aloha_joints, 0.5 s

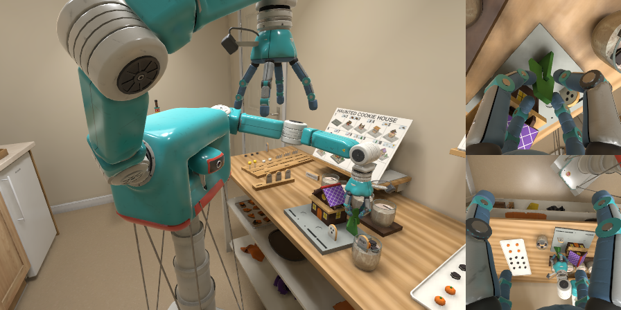R joints 131 62 -82 88 -48 110 151, 372 -194 531, 0 0 -100, 0 100 0, 126, tips 0 -73 123, 72 0 123, 0 72 123, -72 0 123. L joints 76 27 -64 52 -101 88 -14, 589 161 111, -2 -1 -100, 61 -79 0, 36, tips 0 24 123, 20 0 125, 0 -25 123, -19 0 126. Torso joints 468. Base. Camera 469 -662 598, -35 88 -33, 93 35 -5
[1.328, 0.465, -1.120, 0.910, -1.768, 1.536, -0.240, 0.28, 0.000, 0.024, 0.123, 0.020, 0.000, 0.125, 0.000, -0.025, 0.123, -0.019, 0.000, 0.126, 2.283, 1.076, -1.425, 1.534, -0.834, 1.923, 2.635, 1.00, 0.000, -0.073, 0.123, 0.072, 0.000, 0.123, 0.000, 0.072, 0.123, -0.072, 0.000, 0.123, 0.468, 0.000, 0.000, 0.000]

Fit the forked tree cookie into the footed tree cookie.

[1.327, 0.469, -1.120, 0.922, -1.768, 1.538, -0.232, 0.28, 0.000, 0.024, 0.123, 0.015, 0.000, 0.123, 0.000, -0.024, 0.124, -0.014, 0.000, 0.124, 2.284, 1.076, -1.425, 1.535, -0.834, 1.923, 2.635, 1.00, 0.000, -0.073, 0.123, 0.072, 0.000, 0.123, 0.000, 0.072, 0.123, -0.072, 0.000, 0.123, 0.468, 0.000, 0.000, 0.000]
